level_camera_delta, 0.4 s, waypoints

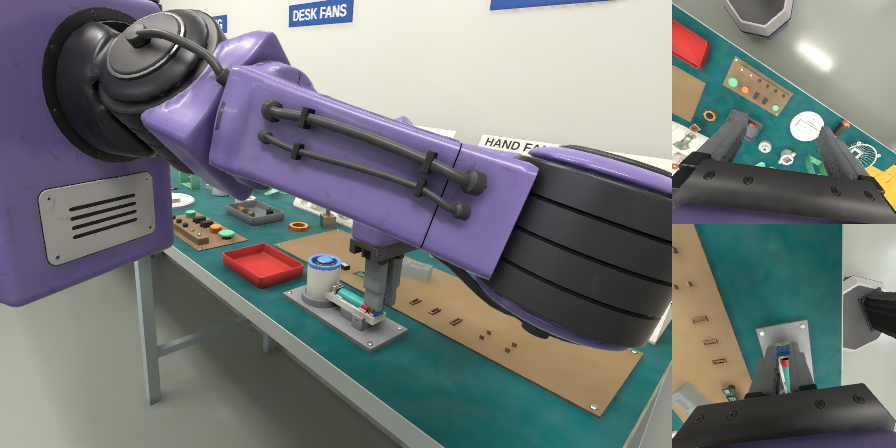R 82 284 545, 0 100 0, -73 0 -68, 17. L -406 13 969, 0 100 0, -91 0 42, 94. Base. Camera 342, 2 31 95, 100 -6 0

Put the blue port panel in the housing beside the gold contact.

R500502499500501500515 L500500500 B500500500
